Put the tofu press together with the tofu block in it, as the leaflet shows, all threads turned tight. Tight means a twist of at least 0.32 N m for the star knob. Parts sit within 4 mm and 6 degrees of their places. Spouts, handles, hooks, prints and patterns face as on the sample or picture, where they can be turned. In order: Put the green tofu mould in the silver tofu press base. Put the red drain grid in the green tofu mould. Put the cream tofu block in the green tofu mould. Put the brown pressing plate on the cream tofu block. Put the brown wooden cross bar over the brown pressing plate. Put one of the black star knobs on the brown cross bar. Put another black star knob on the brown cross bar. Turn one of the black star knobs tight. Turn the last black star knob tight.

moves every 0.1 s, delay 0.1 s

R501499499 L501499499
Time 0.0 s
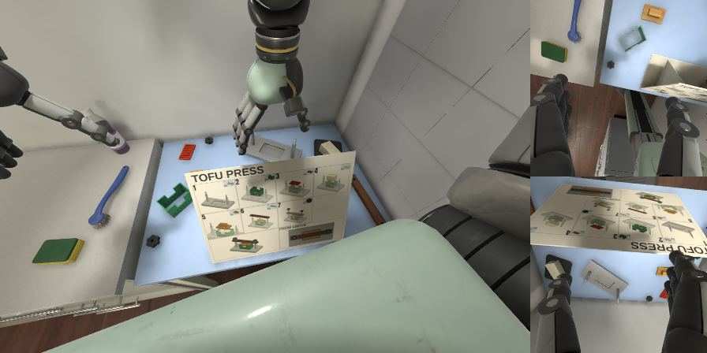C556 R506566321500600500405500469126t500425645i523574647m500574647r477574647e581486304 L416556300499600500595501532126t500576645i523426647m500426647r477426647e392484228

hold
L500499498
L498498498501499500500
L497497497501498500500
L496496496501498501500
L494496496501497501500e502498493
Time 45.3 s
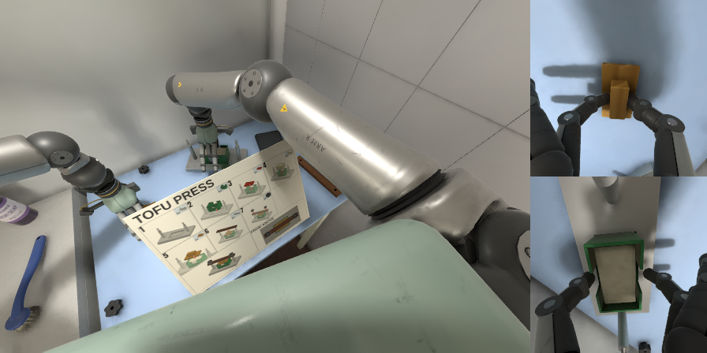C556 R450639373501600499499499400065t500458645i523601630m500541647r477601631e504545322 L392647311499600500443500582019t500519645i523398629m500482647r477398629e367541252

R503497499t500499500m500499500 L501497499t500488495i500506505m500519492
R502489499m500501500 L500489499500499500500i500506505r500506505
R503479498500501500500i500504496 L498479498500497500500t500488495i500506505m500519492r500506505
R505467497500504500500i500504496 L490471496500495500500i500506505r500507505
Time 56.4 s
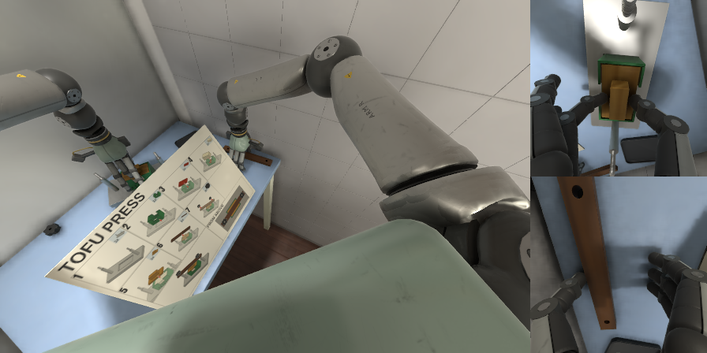C556 R478650374500600501461501408082t500447645i523546646m500547646r477547647e535542336 L379632345500600498451502587031t500525644i523416642m500476646r477411640e384537276

Rt500505500i500495500m500495500r500495500 Li500488491r500493494
Rt500505500i500495500m500495500r500495500 Lr500493494
Rt500505500i500495500m500495500r500495500 Lr500491492
Rt500505500i500495500m500495500r500495500 Li500497497r500492493
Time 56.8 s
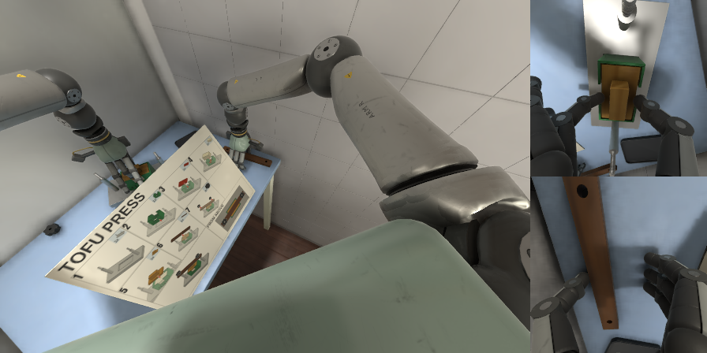C556 R478650374500600501461501408072t500451645i523541646m500542646r477542647e535542336 L379632345500600498451502587038t500529644i523401632m500473646r477405635e384537276

Rt500504500i500495500m500495500r500495500 Lr500496496
Rt500505500i500495500m500495500r500495500 Lr500496496
Rt500505500i500495500m500495500r500495500
Rt500505500i500495500m500495500r500495500 Lr500496496
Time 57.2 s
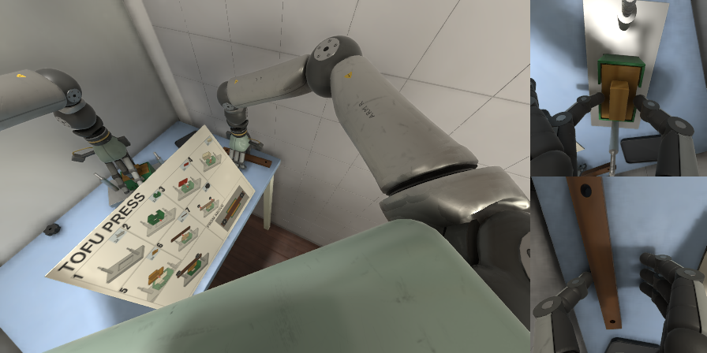C556 R478650374500600501461501408062t500456645i523536646m500536646r477536647e535542336 L379632345500600498451502587038t500529644i523398629m500473646r477401632e384537276

Rt500505500i500495500m500495500r500495500
Rt500505500i500495500m500495500r500495500
Rt500505500i500495500m500495500r500495500
Rt500505500i500495500m500495500r500495500
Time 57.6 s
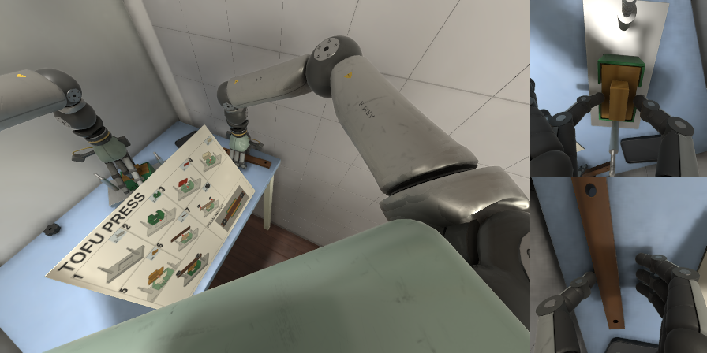C556 R478650374500600501461501408052t500461645i523530646m500531647r477531647e535542336 L379632345500600498451502587038t500529644i523398629m500473646r477401632e384537276

Rt500505500i500495500m500495500r500495500
Rt500505500i500495500m500495500r500495500
Rt500505500i500495500m500495500r500495500
Rt500505500i500495500m500495500r500495500
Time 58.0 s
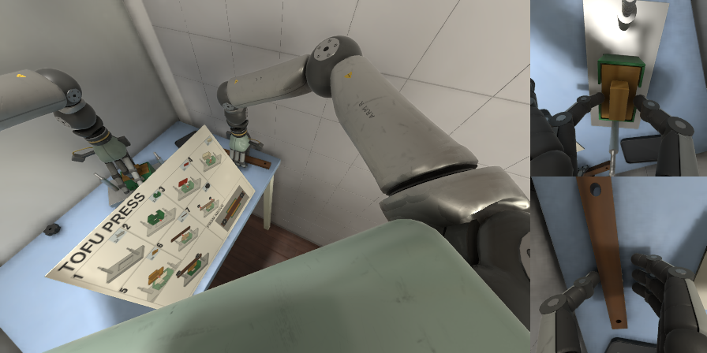C556 R478650374500600501461501408040t500466645i523524646m500525647r477525647e535542336 L379632345500600498451502587038t500529644i523398629m500473646r477401632e384537276

Rt500505500i500495500m500495500r500495500
Rt500505500i500495500m500495500r500495500
Rt500505500i500495500m500495500r500495500
Rt500505500i500495500m500495500r500495500
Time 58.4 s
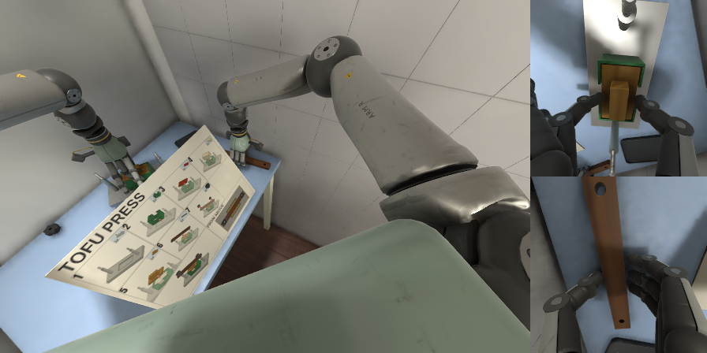C556 R478650374500600501461501408031t500471645i523519646m500520647r477520647e535542336 L379632345500600498451502587038t500529644i523398629m500473646r477401632e384537276

Rt500499500i500495500m500495500r500499500
Rt500501500i500499500m500499500r500499500
Rt500509498i500497499m500497499r500496499
Rt500517495i500495497m500494497r500492497
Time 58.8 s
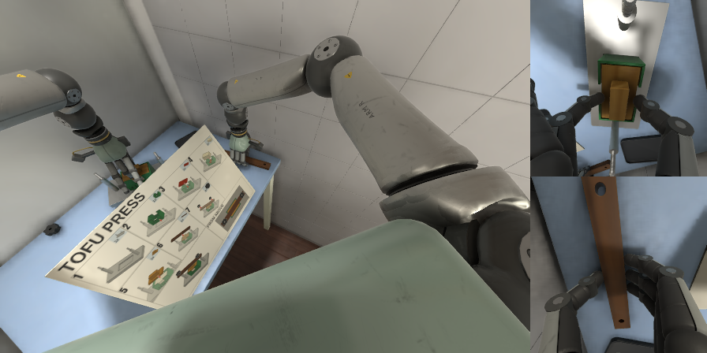C556 R478650374500600501461501408028t500471645i523516647m500516647r477518647e535542336 L379632345500600498451502587038t500529644i523398629m500473646r477401632e384537276

R501498499t500521493i500492497m500491497r500490496 L501497499m500499500
R501489499i500491496m500491496r500490496 L501490499
R502477498i500490496m500490496r500489496 L501481498500498500500
R504468496 L502478496500490500500
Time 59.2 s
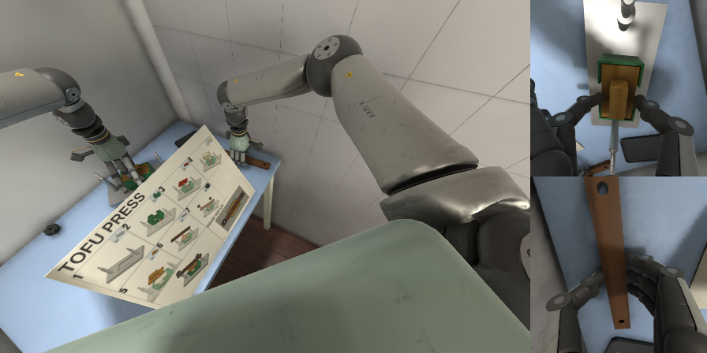C556 R478647373500600501461501408024t500474645i523516646m500516646r477517647e536539336 L379630345500600498451502587039t500529644i523398629m500473647r477401632e384535275

R507463495i500490497 L503477495500480500500
R507463494500501500500 L503480492500471501500e500488496
R508462494 L504481490500466501500e498486493
R508463493 L505482487500464500500e496488491
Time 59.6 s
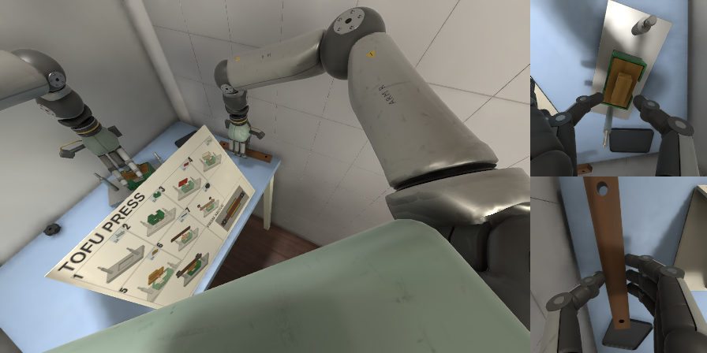C556 R480632372500600501460501408024t500474645i523516646m500516646r477517647e542529335 L380621343500600499425501566039t500529644i523398629m500472647r477401632e382529271

R508462493 L505483486500463500500e495490490
R508463493499501500500 L505484485500464500500e496489490
R508463493 L505485485500465500500e496490490
R508463493 L505487486500468500500e497490491
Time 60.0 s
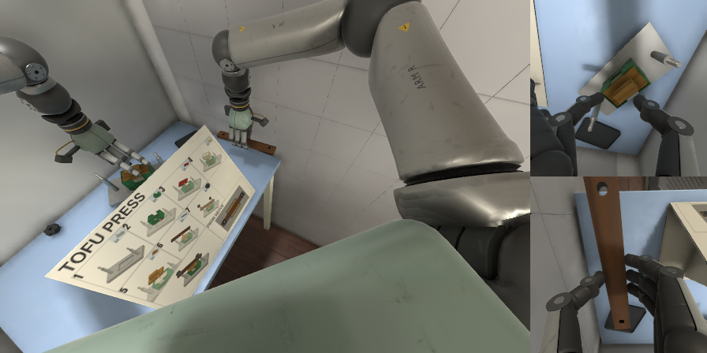C556 R484616369500600500459500409024t500474645i523515646m500516646r477517647e547519333 L382614338500600500402500518039t500529644i523398629m500472647r477401632e379524265

R508463493 L505489489500473500500e499492494
R508463493500501500500 L504491491500480500500
R508463493e503476488 L503494494499486500500
R508463493e502471484 L502496497
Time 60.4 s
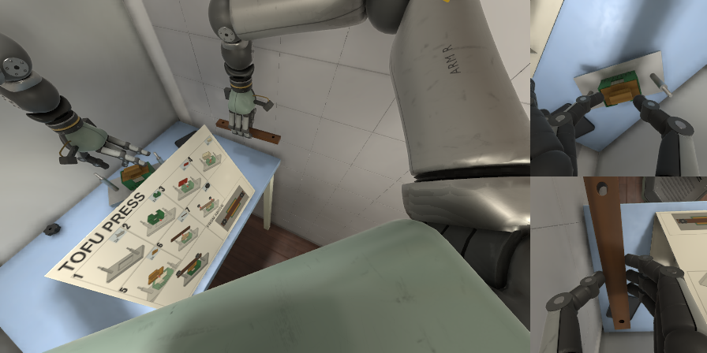C556 R486602367500600500459500409024t500474645i523515646m500516646r477517647e550513330 L383610334500600500401500484039t500529644i523398629m500472647r477401632e378522262

R508463493e501476485 L501498498500498500500
R509463493499501500500e501478485
R509463493e500476483
R508464493e499478483
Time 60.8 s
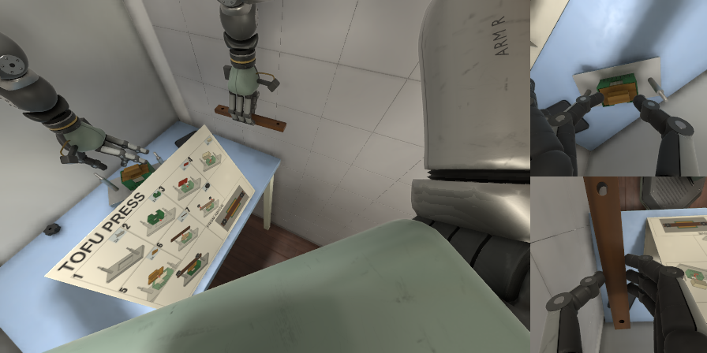C556 R489586364500600500458500409024t500474645i523515646m500516646r477517647e553501323 L383610333500600500403500478039t500529644i523398629m500472647r477401632e377522261

R507466493e498482485
R506472494500501500500e496485486
R505479496e495486486
R504489498e495492492
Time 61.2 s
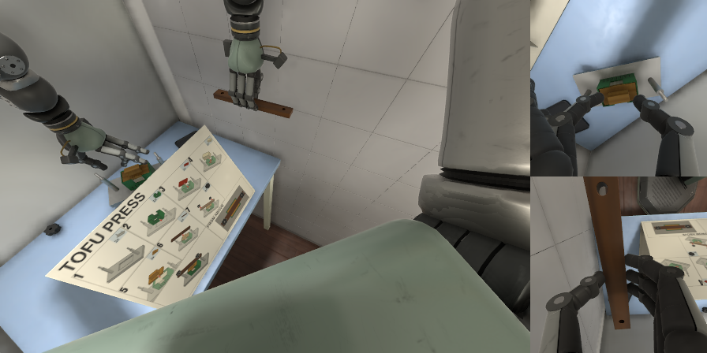C556 R492571362500600500457500410024t500474645i523515646m500516646r477517647e554491314 L383610333500600500402500478039t500529644i523398629m500472647r477401632e377522261

hold
R501499499
hold
B500500501
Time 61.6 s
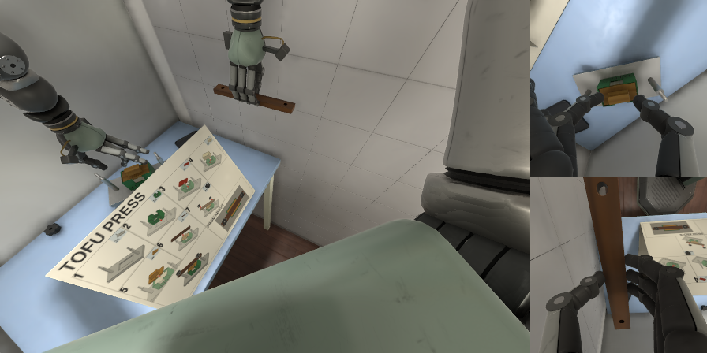C556 R493569362500600500457500410024t500474645i523515646m500516646r477517647e553490313 L383610333500600500402500478039t500529644i523398629m500472647r477401632e377522261

B498499508
B495497520
B491494535
B488492549
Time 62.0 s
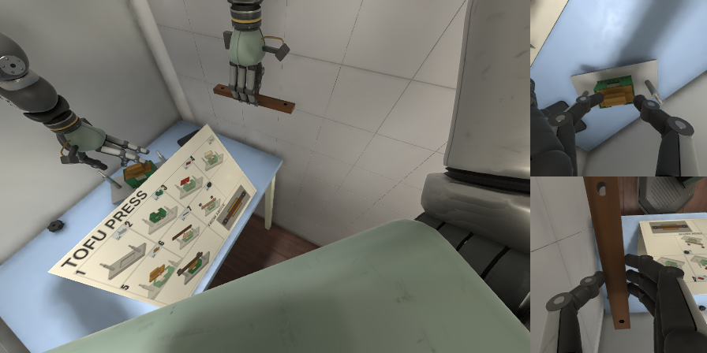C556 R493570361500600499457499410024t500474645i523515646m500516646r477517647e554490313 L383610333500600499402500478039t500529644i523398629m500472647r477401632e377522261

B486491559
B485490566
B483489572
B482488575
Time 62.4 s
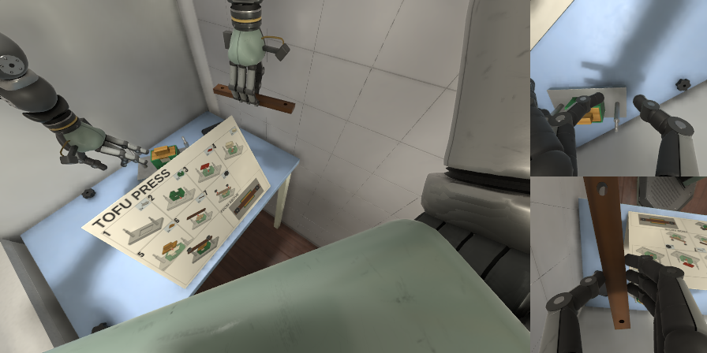C556 R493569362500600500457500410024t500474645i523515646m500516646r477517647e552490314 L383610333500600500402500478039t500529644i523398629m500472647r477401632e377522257

R502500499 B483489572
B485490566
B486491559
B489493547
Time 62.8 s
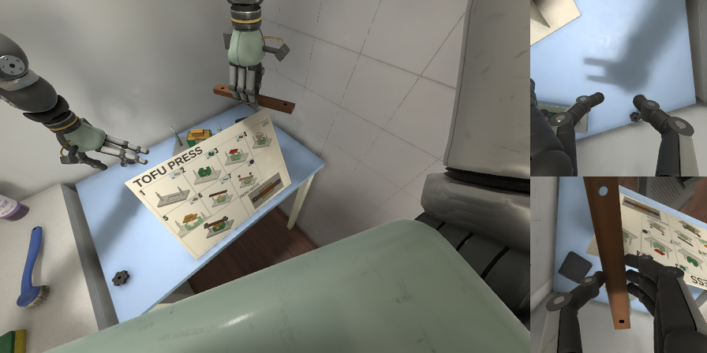C556 R493569362500600500457500410024t500474645i523515646m500516646r477517647e552490314 L383610334500600500402500478039t500529644i523398629m500472647r477401632e377522259

B492495535
B495497520
B499499510
L502499500 B504500512
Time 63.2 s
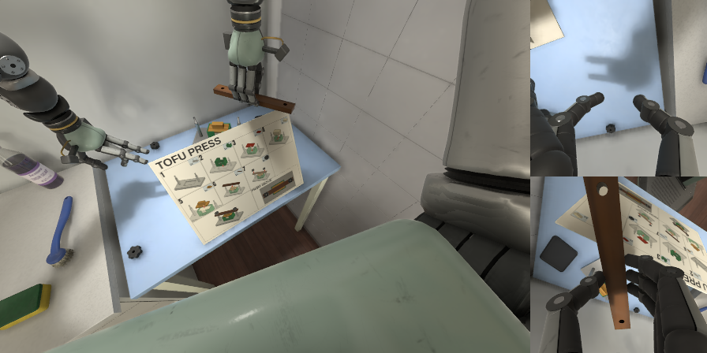C556 R492570362500600500457500410024t500474645i523515646m500516646r477517647e553490314 L383610334500600500402500478039t500529644i523398629m500472647r477401632e377522262

B510500524
B516500539
B521501552
B525502562
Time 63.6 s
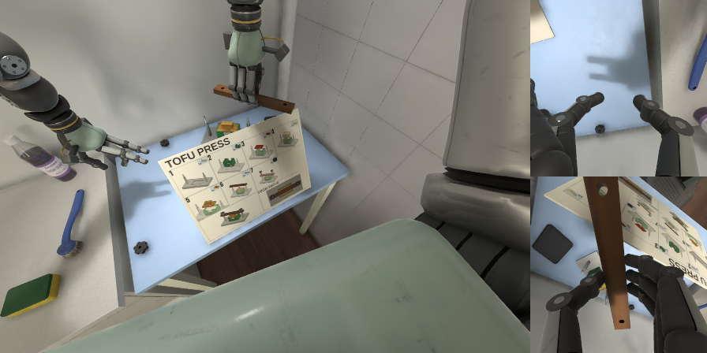C556 R492570362500600500457500410024t500474645i523515646m500516646r477517647e549490317 L383610334500600500402500478039t500529644i523398629m500472647r477401632e375522261

B528502568
B529502572
B529502573
B527502570
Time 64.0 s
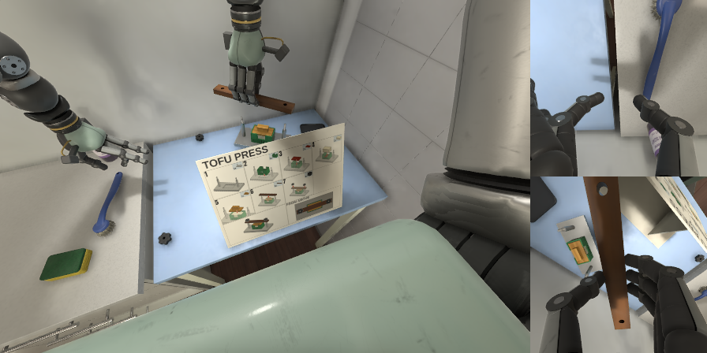C556 R492570362500600499457499410024t500474645i523515646m500516646r477517647e550490316 L383610333500600500402500478039t500529644i523398629m500472647r477401632e376522259

B525502564
B522501556
B517501544
B512500530
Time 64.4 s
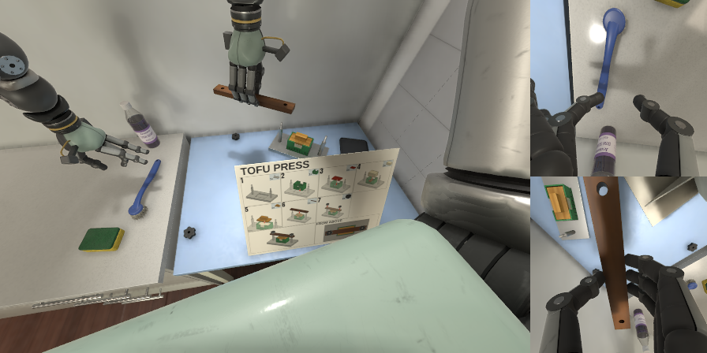C556 R493570361500600500457500410024t500474645i523515646m500516646r477517647e554490313 L383610333500600500402500478039t500529644i523398629m500472647r477401632e378522261

B506500516
hold
hold
hold
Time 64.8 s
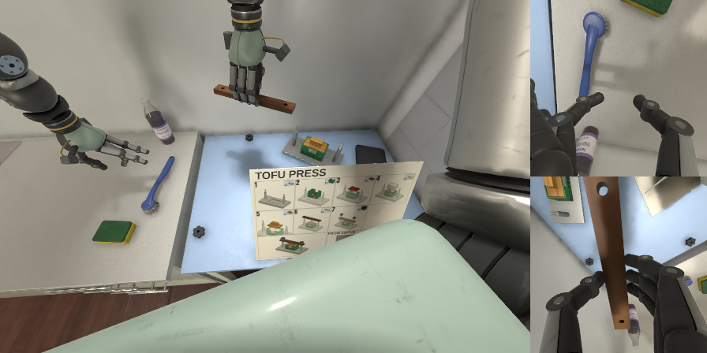C556 R493570361500600500457500410024t500474645i523515646m500516646r477517647e554490313 L383610333500600500402500478039t500529644i523398629m500472647r477401632e378522261

hold
hold
hold
hold
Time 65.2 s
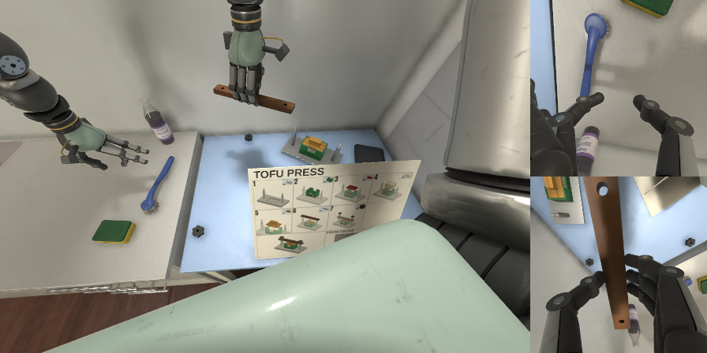C556 R493570362500600500457500410024t500474645i523515646m500516646r477517647e553490314 L383610334500600500402500478039t500529644i523398629m500472647r477401632e378522262

hold
hold
Lr500498498
Lt500503502i500501502m500497501r500499499
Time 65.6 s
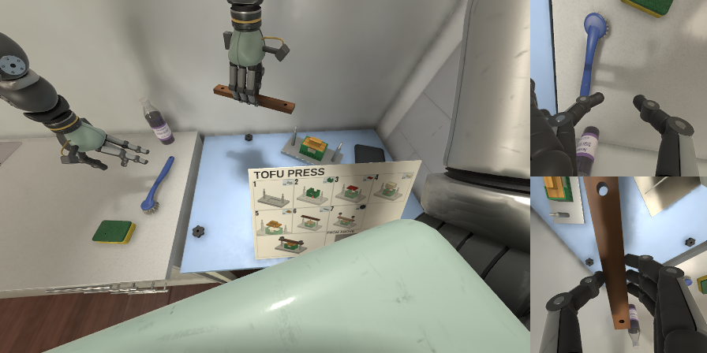C556 R493570362500600500457500410024t500474645i523515646m500516646r477517647e553490314 L383610333500600500402500478039t500529644i523398629m500472647r477401632e377522261

Ri500489496m500490497r500490497 Lt500511503i500508507m500486503r500506504
Lt500529504i500519513m500469503r500515509
Lt500540501i500522515m500464501r500516510
Lt500535498i500521512m500467497r500516508
